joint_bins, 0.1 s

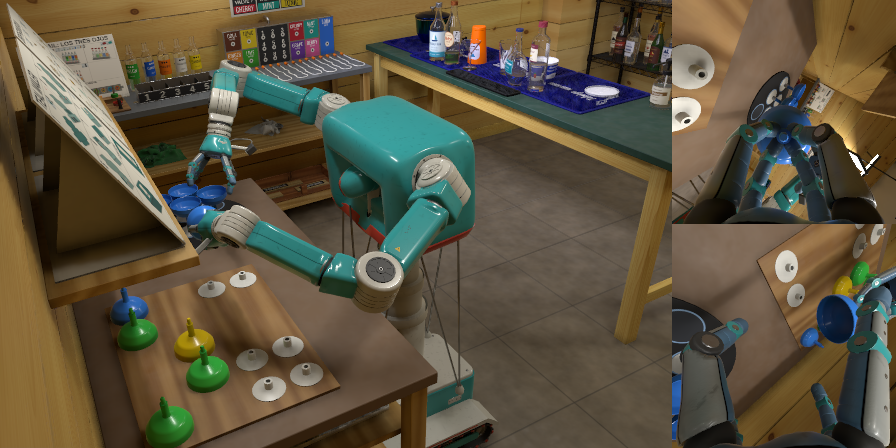R joints 103 65 -73 115 93 -61 60, 488 -108 205, 40 41 -82, 85 17 50, 100, tips 0 -57 123, 94 0 110, 0 57 123, -96 0 109. L joints 67 46 -40 89 -69 55 31, 554 58 181, 14 -89 -43, 95 0 32, 9, tips 0 13 123, 14 0 124, 0 -9 123, -9 0 123. Torso joints 320. Base. Camera 796 1289 871, -37 -79 -49, -89 45 -5

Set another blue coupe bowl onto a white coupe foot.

117 123 135 118 143 144 115 203 128 128 128 128 128 128 128 128 128 128 128 128 124 138 124 148 116 105 168 0 128 128 128 128 128 128 128 128 128 128 128 128 128 128 128 128
